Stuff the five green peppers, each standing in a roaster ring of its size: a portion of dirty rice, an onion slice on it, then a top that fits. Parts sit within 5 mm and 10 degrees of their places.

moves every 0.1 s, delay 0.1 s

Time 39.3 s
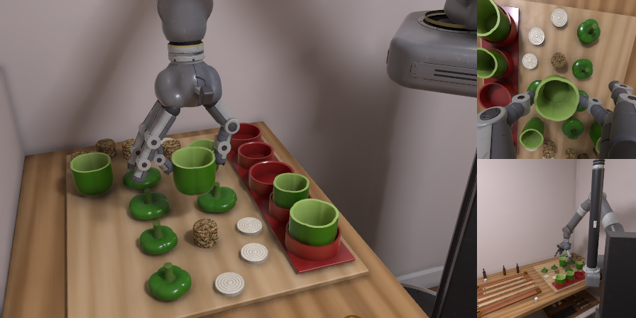C530 R482607438502599486406497465072t500451674i530603673m500547677r470603673e535467483

R543505529
R543505529
R542505529
R541505529
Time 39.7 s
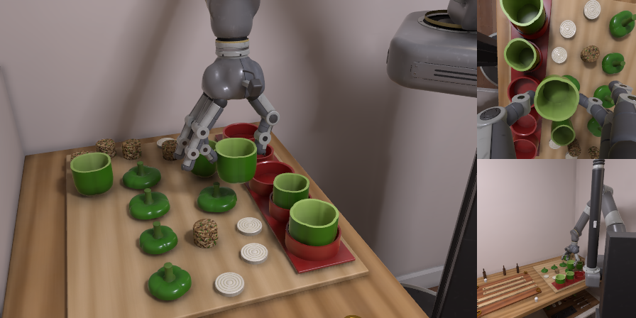C530 R503610453502599486406497465072t500451674i530603673m500547677r470603673e546457491

R538504527
R529503520
R518501512
R508500505
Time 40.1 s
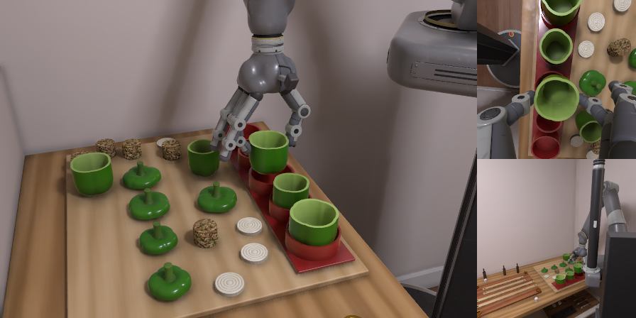C530 R516611462502599486406497465072t500451674i530603673m500547677r470603673e551454495

hold
hold
hold
hold
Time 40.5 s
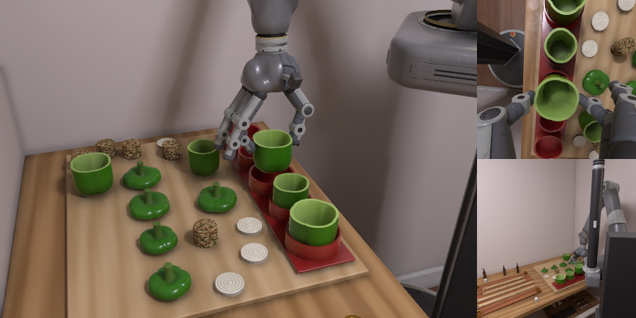C530 R517611462503599486406498465072t500451674i530603673m500547677r470603673e552454495

hold
hold
R500506500
R501513500
R500519501
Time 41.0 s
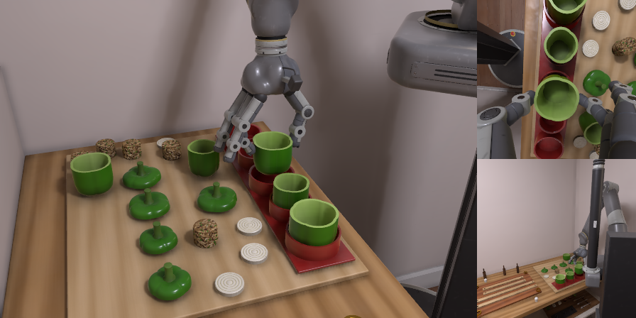C530 R517613462503599486406498465072t500451674i530603673m500547677r470603673e550454495

R500521501
R500516500
R500510500
R500505501
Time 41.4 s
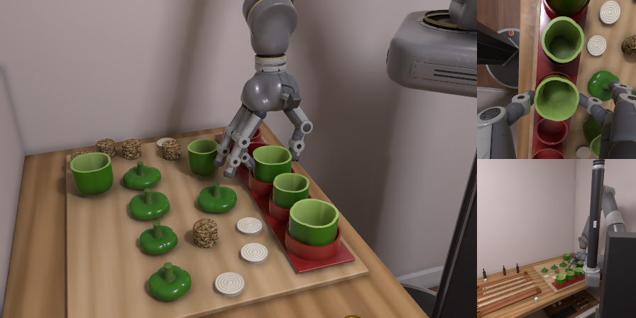C530 R517621462503599486406498465072t500451674i530603673m500547677r470603673e543460494

R500501500
hold
hold
R500499500t500505499m500493499
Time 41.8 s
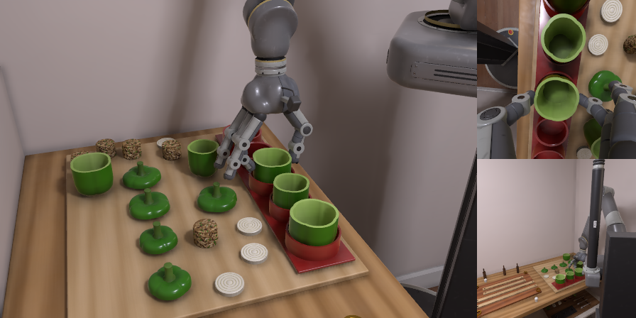C530 R517622462503599486406498465072t500451674i530603673m500547677r470603673e542461493

Rt500502500m500498500
R500498500t500499501m500501501
R500496500t500498501m500502501
R500489500t500497501m500503501
R500481501t500496501m500503501
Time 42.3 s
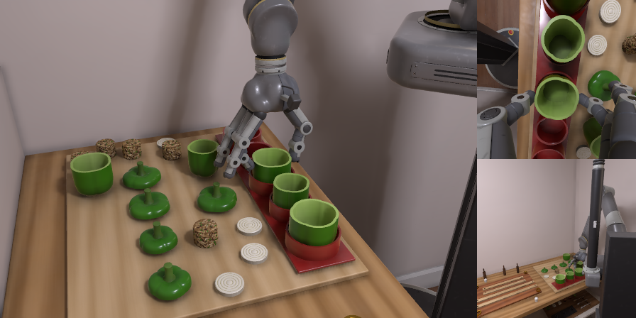C530 R517619462503599486406498465078t500449675i530603673m500550678r470603673e544459494

R495479503t500492501i500511493m500507501r500511493
R487481506i500516489m500506500r500516489
R472488512t500496500i500516489m500504500r500516489
R460495517i500512491r500512491
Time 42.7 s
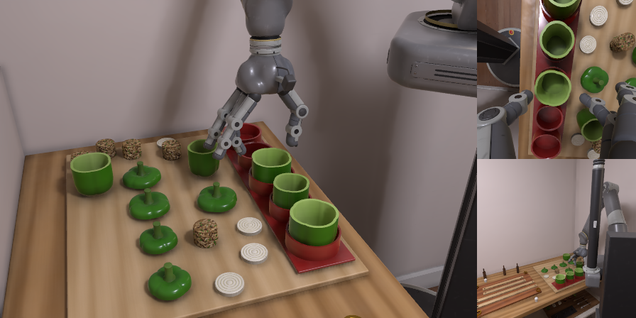C530 R513612464502599487406498465090t500442676i530614665m500556678r470614665e550455496

R454501520i500507494r500507494
R454503521i500504496r500504496
R455504520
R458505519
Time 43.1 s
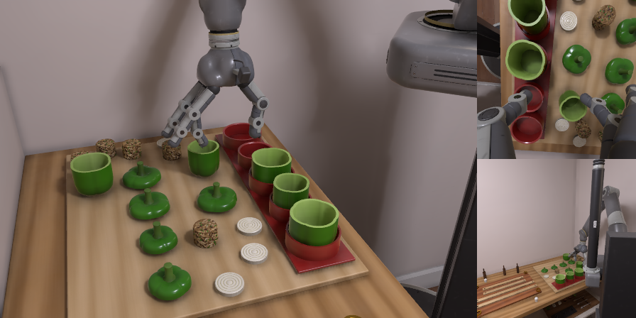C530 R493612473503599486406498465091t500442676i530623658m500556678r470623658e544461503

R468504514500500501500i500501499r500501499
R480502509
R492500504e498504505
hold
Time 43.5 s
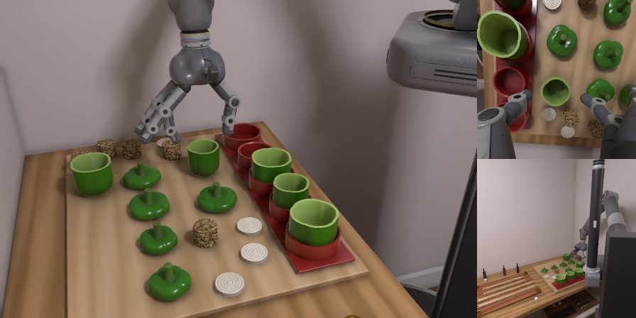C530 R480613478503599486406498465091t500442676i530624657m500556678r470624657e538468506

R500499500
hold
hold
hold
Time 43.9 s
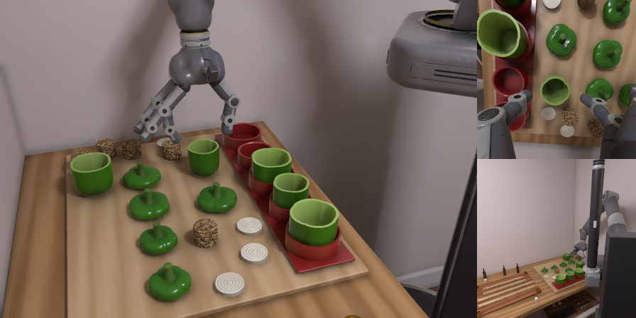C530 R480613478503599486406498465091t500442676i530624657m500556678r470624657e538468507

hold
R501507499t500504500m500495500
R501515498
R501521498t500505500
R501524499t500501500m500499500
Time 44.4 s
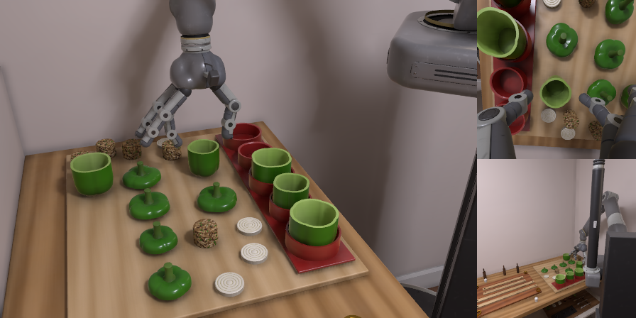C530 R480616478503599486406498465086t500444676i530624657m500553678r470624657e536470507

R500519500t500503500i500498502m500494500r500498502
R500513500i500501500m500498500r500501500
R501506500t500503500i500499501m500496500r500499501
Rt500501500i500501500m500501500r500501500
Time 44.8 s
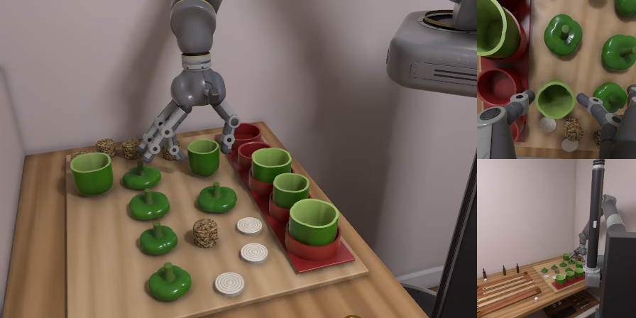C530 R480625478503599486406498465079t500447676i530624657m500549678r470624657e532475507

hold
Rm500501500
Rt500504499m500496497
Rt500510491m500488486
R500500500t500512486m500490488
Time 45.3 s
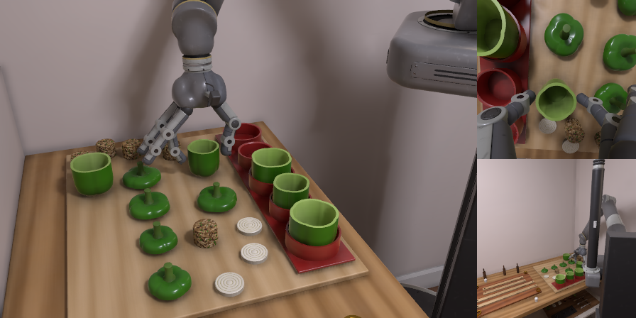C530 R481625478503599486406498465073t500450675i530625657m500546676r470625657e532476507

Rt500507491
Rt500501502i500499501m500498503r500499501
Rt500501505i500494505m500494503r500494505
R500499500i500493506r500493506
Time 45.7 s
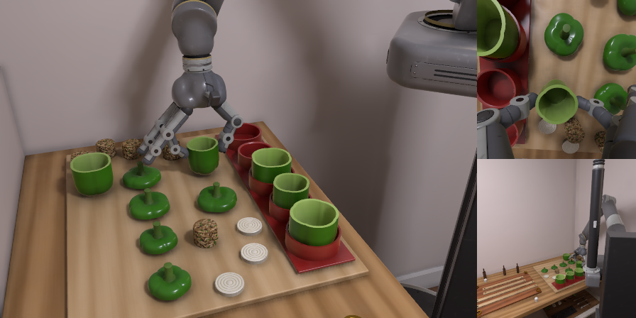C530 R481625478503599486406498465062t500456667i530624657m500542668r470624657e532476507

R500497500t500503500i500492506m500493498r500492506
R500494500i500492506r500492506
R502488501t500504498i500492506r500492506
R506482502i500492505m500496498r500492505
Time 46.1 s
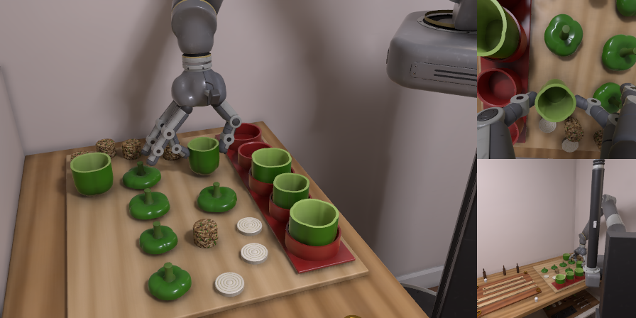C530 R481624478503599486406497465061t500455671i530615664m500539670r470615664e532475507

R516476505i500493504r500493504
R528474508
R537478510
R541486511
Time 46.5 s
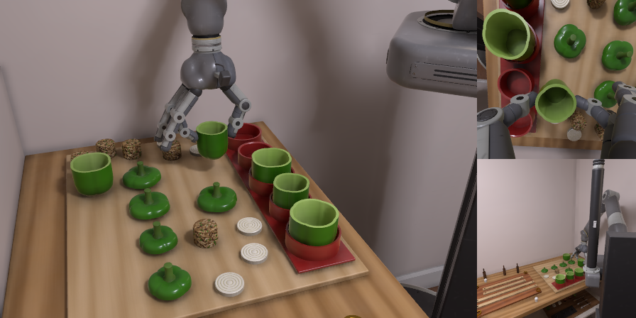C530 R487614480502599486406497465061t500456670i530607670m500540669r470607670e541466508

R541495511
R538502511
R527506508
R515507504
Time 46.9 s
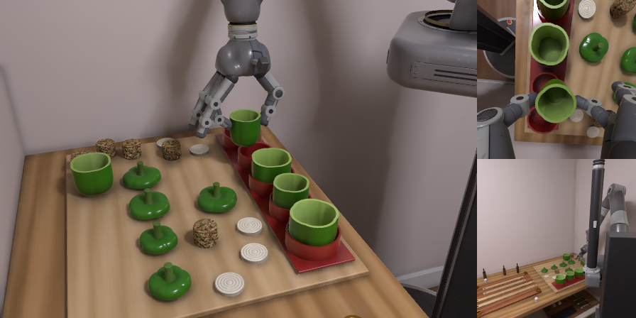C530 R505611485502599486406497465061t500456670i530606670m500540669r470606670e551458510

R506505502
hold
hold
hold
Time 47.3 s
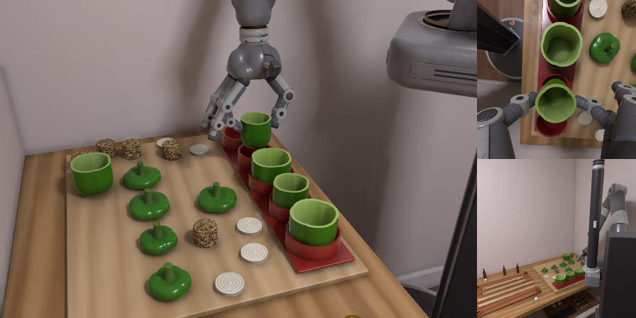C530 R509613486502599486406497465061t500456670i530606670m500540669r470606670e552458511

hold
hold
hold
R501506499
R501513499
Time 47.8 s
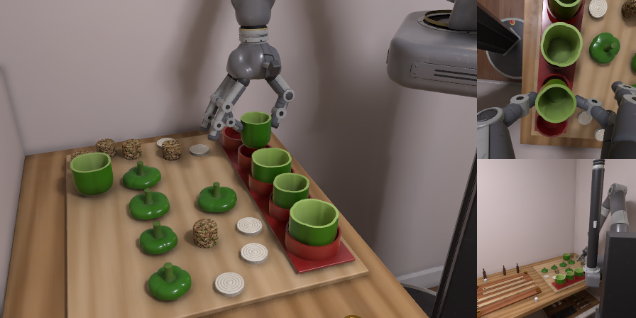C530 R509613486503599486406498465061t500456670i530606670m500540669r470606670e551458511

R500519500
R500521500
R500517500
R500510500
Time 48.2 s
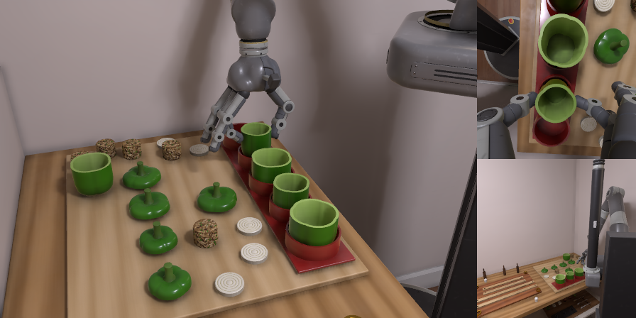C530 R510621486503599486406498465061t500456670i530606670m500540669r470606670e545463511

R500504500
hold
hold
Rt500503500i500499501m500496499r500499501
R500499500t500501500i500499500m500499500r500499500
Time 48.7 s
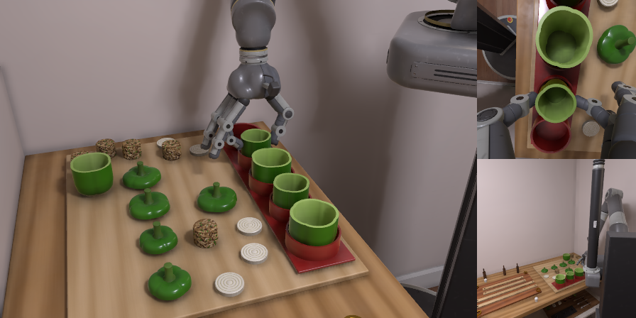C530 R509624486503599486406498465061t500456670i530606670m500540669r470606670e543465511

R500498500t500499501i500500499m500501501r500500499
R500496500t500498503i500501499m500502504r500501499
R500489500t500498505i500501500m500503506r500501500
R499480500t500496506m500504507
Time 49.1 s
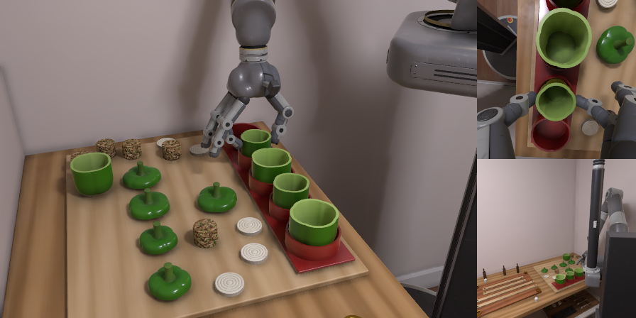C530 R509623486503599486406498465065t500454672i530606670m500542671r470606670e544464511

R493477498t500489504i500508495m500511506r500508495
R484478496i500512492m500512503r500512492
R468483492t500493500i500512491r500512491
R456489488i500510493r500510493
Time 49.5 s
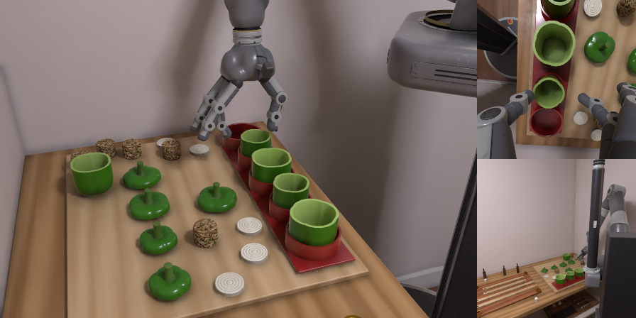C530 R504613484502599486406497465086t500444677i530615664m500553678r470615664e549459510

R451494486i500507495r500507495
R450497486i500504496r500504496
R450499486
R450500487i500502498r500502498
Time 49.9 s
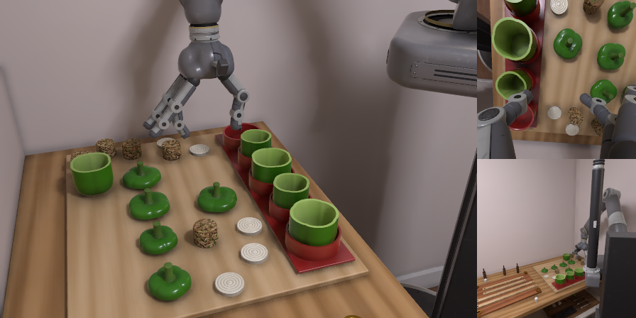C530 R480610477503599486406498465091t500442676i530621660m500556678r470621660e539467506

R449501487
R449502487
R450503486
R450503486
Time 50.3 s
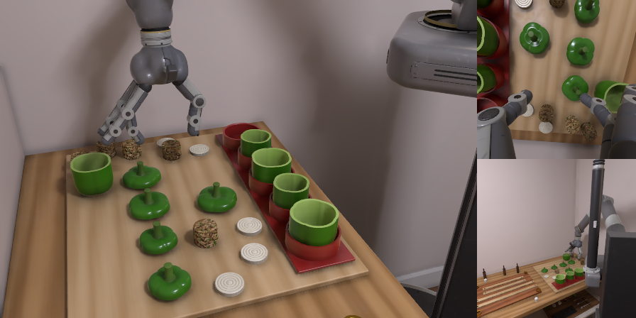C530 R460611472504599486406499465091t500442676i530623659m500556678r470623659e530476503

R450503487
R450503487
R453503488
R457502488
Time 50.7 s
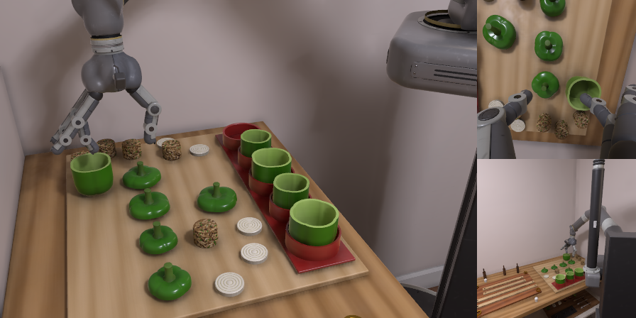C530 R438612466504599486406499465091t500442676i530623659m500556678r470623659e519492496

R466501491
R476501494
R487500498
hold
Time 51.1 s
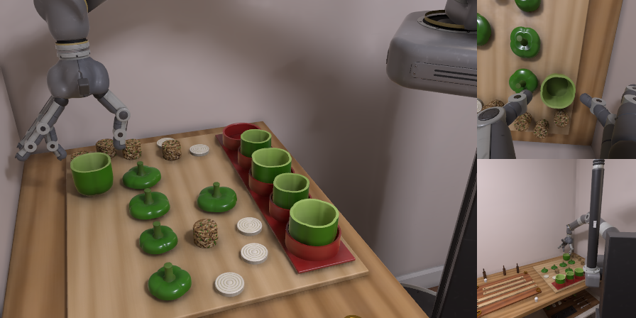C530 R424613462503599486406498465091t500442676i530623659m500556678r470623658e513508488

R500499500
hold
hold
hold
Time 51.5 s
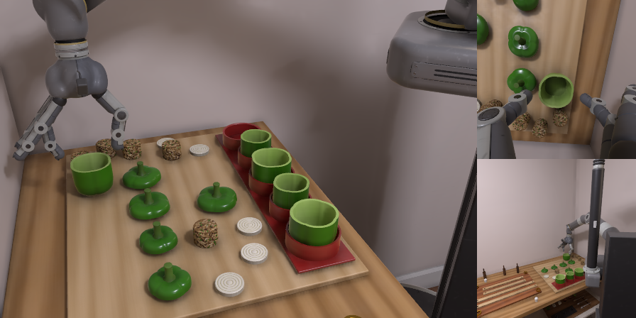C530 R424613462503599486406498465091t500442676i530623659m500556678r470623658e513508488

hold
R499506500
R499514499
R500520499
R500521499
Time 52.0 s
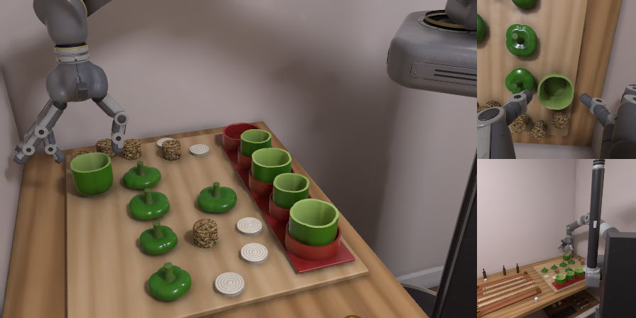C530 R424616462503599486406498465091t500442676i530623659m500556678r470623658e512510488

R501517500
R500511500500500500500
R500505500
R500501500
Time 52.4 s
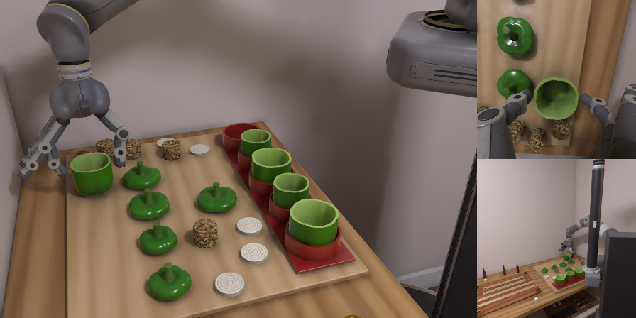C530 R424623462503599486406498465091t500442676i530623659m500556678r470623658e511515487

hold
hold
Rt500507500i500502498m500492500r500502498
Rt500511497m500488496
Rt500511496
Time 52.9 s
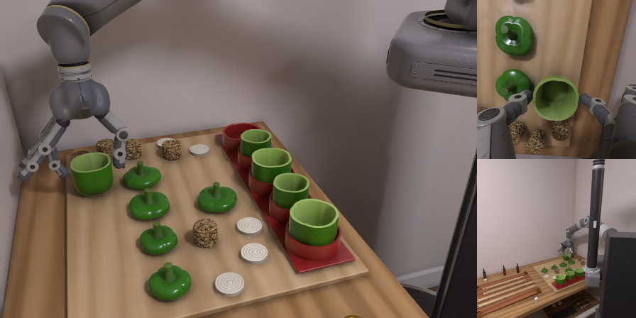C530 R424624462503599486406498465084t500445676i530623659m500552678r470623659e511516487

Rt500501500i500501499m500498501r500501499
Rt500501501i500498502m500495502r500498502
Ri500495504m500494502r500495504
R500498500t500509500i500494505m500488497r500494505
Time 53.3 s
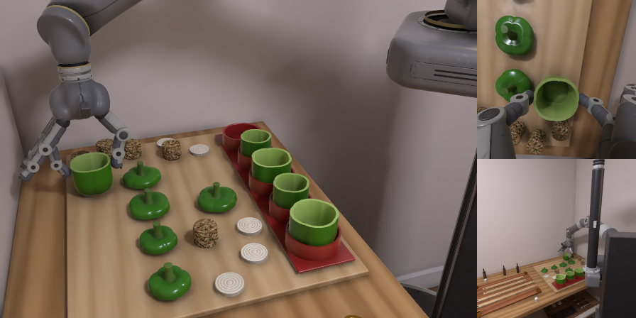C530 R424624462503599486406498465078t500447675i530621661m500548677r470621661e511516487

R500496500i500495504m500490497r500495504
R501490501i500497502r500497502
R503482502
R510475506500498500500r500499501
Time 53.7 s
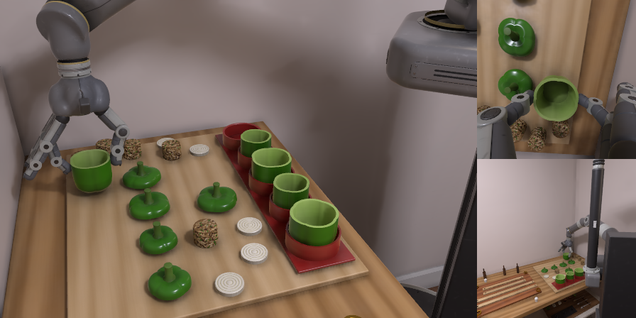C530 R424620462503599486406498465075t500449675i530613667m500547676r470613667e512512488

R522470513500497500500i500497502r500497502e512459519
R532471520500497499500i500496503
R539479525500496499500
R542488526500496499500r500498501
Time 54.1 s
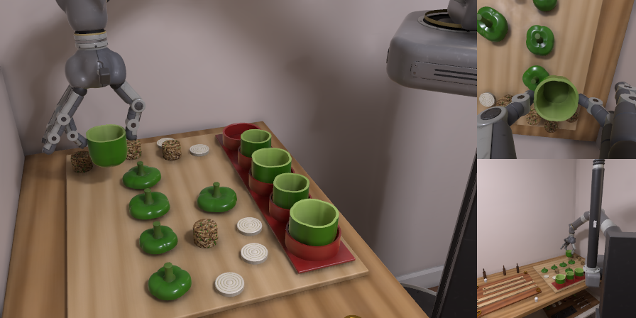C530 R435609469503599487408498461074t500449675i530610669m500547676r470610669e517497495

R544493526500496499500i500500499r500498501
R544496526500496499500
R544499527500496499500i500499500r500497502
R544501527500496499500i500495503r500497502
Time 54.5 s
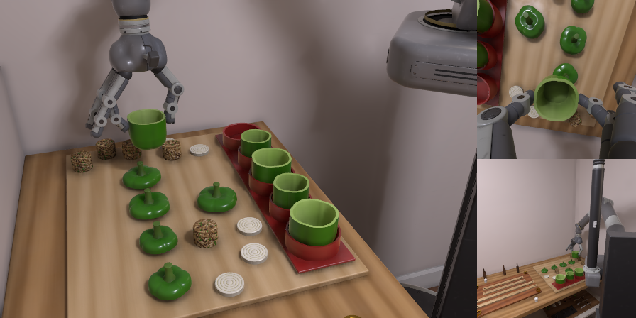C530 R456606482504599487411497454074t500449675i530609669m500547676r470608670e530478507

R544503527500496499500
R544503527500497499500
R544504527500496499500
R543505526500496499500
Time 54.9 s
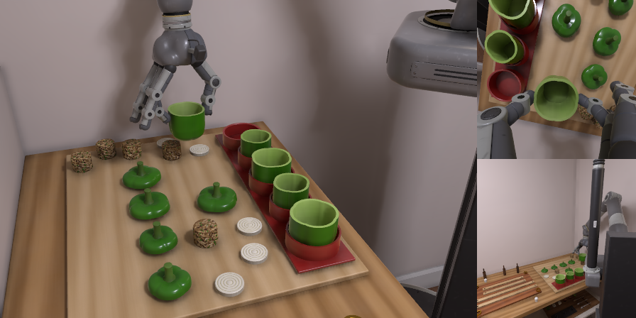C530 R474608492504599487413497450074t500449675i530604672m500547676r470605672e538471513

R543505526500496499500
R543505526500496499500
R542505525500497499500
R535504521500497499500
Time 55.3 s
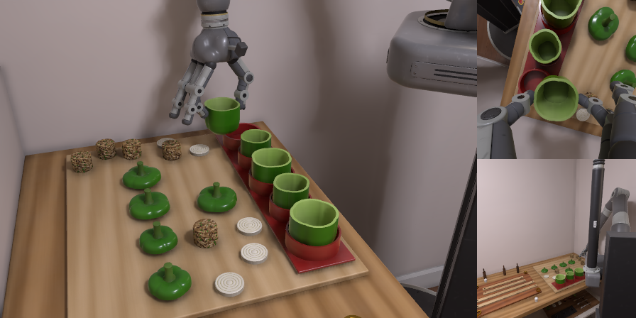C530 R495611505506599487417498444074t500449675i530604672m500547676r470605672e550463521

R523502515500497499500
R513500508
hold
hold
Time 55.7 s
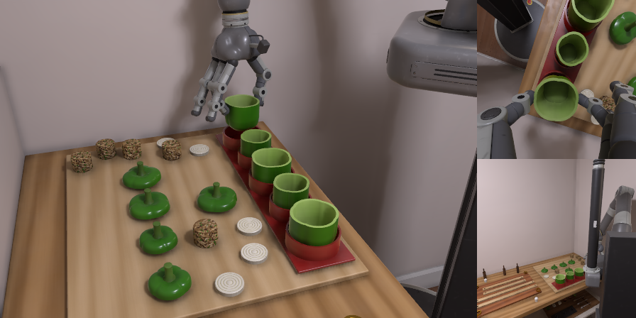C530 R502611510507599487419498442074t500449675i530604672m500547676r470605672e554462523

hold
hold
R500500500
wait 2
R500506500
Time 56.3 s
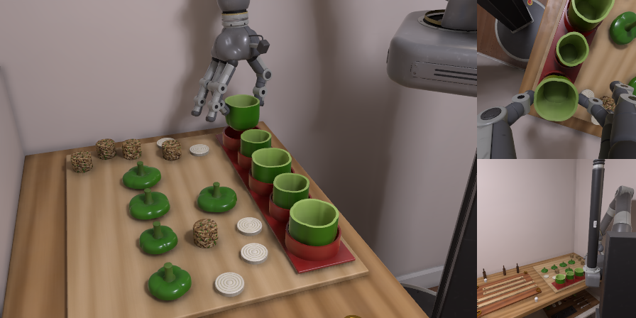C530 R502611510507599487419498442074t500449675i530604672m500547676r470605672e554462523

R500513501
R500519501
R500521500
R500517500
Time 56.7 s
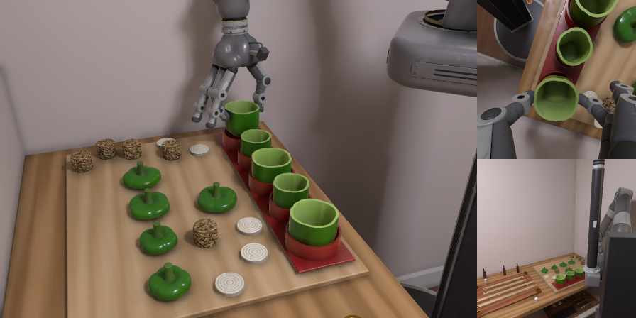C530 R502616510507599487418498442074t500449675i530604672m500547676r470605672e550465524

R501511500
R500505499
R500501500
R500499500500500501500
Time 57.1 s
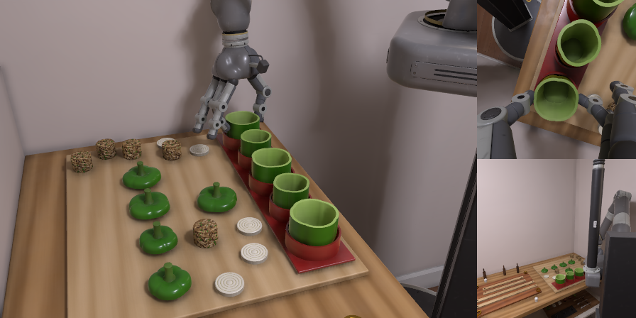C530 R502622510507599487419498442074t500450675i530604672m500547676r470605672e547469525

hold
hold
Rt500505499i500499500m500493499
R500499500t500502500m500498500
R500498500t500499500i500501500m500501501
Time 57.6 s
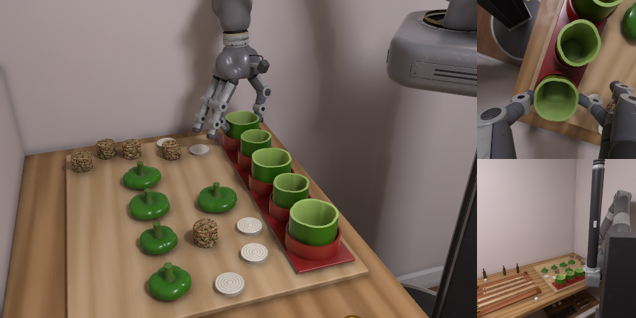C530 R502622510506599487419498442075t500449675i530603672m500547676r470605672e547468525

R500496500t500498500i500501500m500502502
R500488500t500496500m500503501
R499480500500499500500t500495500m500503501
R493478498501496500500t500493500i500510494m500507500r500509494
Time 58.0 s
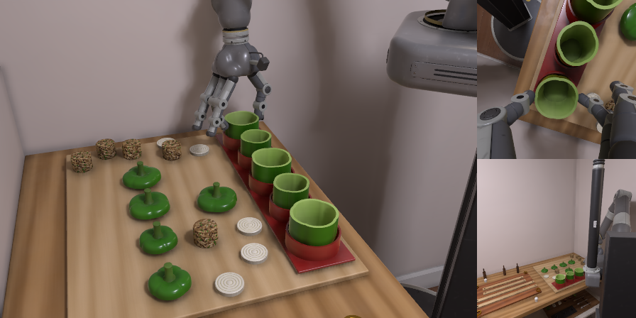C530 R502618510506599487419498442080t500447675i530604672m500551678r470605672e550465524

R483481497502493501500t500495500i500514490m500506500r500513491
R467490493502491501500i500512491m500503500r500513490e490506495
R454500491502490501500i500509492r500511491
R448508491502490502500i500511491r500508494
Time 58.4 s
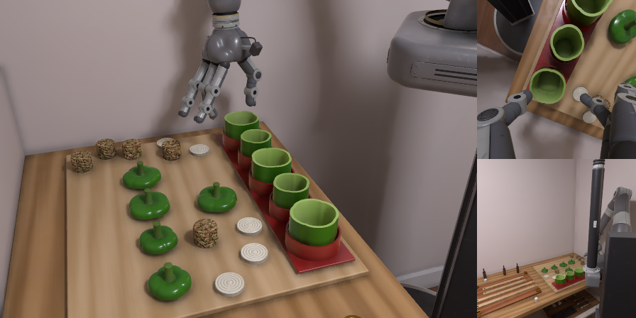C530 R494611508506599490425498434091t500442675i530614666m500556678r470616664e550465522

R448511490502491502500r500505496
R450512489502491503500i500508493
R450513490502490503500i500503497r500501499
R449514491502490503500
